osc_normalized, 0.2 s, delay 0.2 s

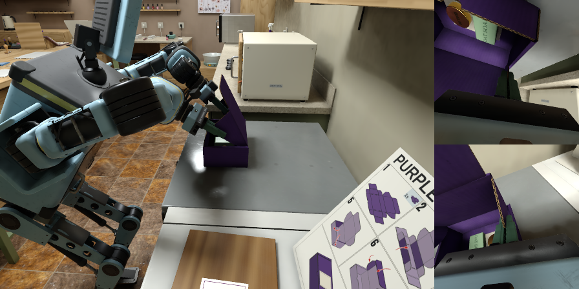R 547 -70 117, 87 -11 -49, -16 -99 -5, 2. L 559 121 124, 71 0 -70, -6 100 -6, 2. Base. Camera 531 -835 491, 0 88 -48, 100 0 0

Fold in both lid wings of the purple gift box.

[-0.010, -0.027, -0.035, -0.068, -0.045, 0.107, 1.00, -0.010, 0.022, -0.040, 0.059, -0.051, -0.108, 0.99, 0.000, 0.000, 0.000]
